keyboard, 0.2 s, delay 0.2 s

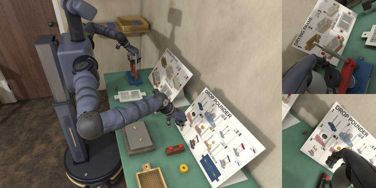R 191 684 630, 1 100 0, 96 -1 27, 40, tips 15 20 125, 24 75 126, 6 74 125, -10 40 66, -21 39 60. L -42 669 1300, 5 98 17, -96 0 28, 49, tips 15 -13 124, 24 -77 125, 6 -76 125, -10 -42 56, -22 -41 51. Base. Camera 837, 1 61 79, 100 -2 0

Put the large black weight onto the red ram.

L> f11 x14
